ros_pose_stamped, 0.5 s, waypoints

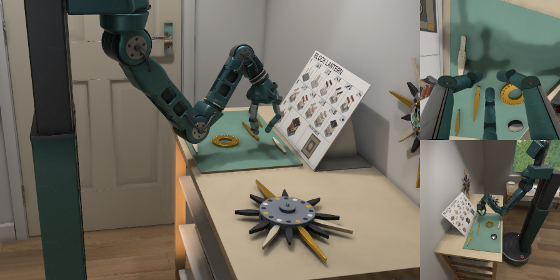R 502 126 80, -1 -1 -100, -96 29 1, 29, tips 0 -23 153, 19 11 153, -20 11 153. Base. Camera -35 -1490 742, 21 90 -39, 98 -22 2
pose: {position: {x: 0.5022, y: 0.1256, z: 0.0800}, orientation: {x: 0.597, y: -0.802, z: 0.001, w: 0.009}}
gripper: {position: 0.0289}
thumb: {thumb_x: 0.0000, thumb_y: -0.0231, thumb_z: 0.1527}
index: {index_x: 0.0194, index_y: 0.0112, index_z: 0.1528}
middle: {middle_x: -0.0196, middle_y: 0.0113, middle_z: 0.1527}
base: {forward: 0.0000, left: 0.0000, turn_left: 0.000}

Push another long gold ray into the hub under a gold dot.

pose: {position: {x: 0.5085, y: 0.2728, z: 0.0879}, orientation: {x: 0.711, y: -0.703, z: 0.003, w: -0.002}}
gripper: {position: 0.0291}
thumb: {thumb_x: 0.0000, thumb_y: -0.0235, thumb_z: 0.1525}
index: {index_x: 0.0194, index_y: 0.0115, index_z: 0.1527}
middle: {middle_x: -0.0197, middle_y: 0.0114, middle_z: 0.1527}
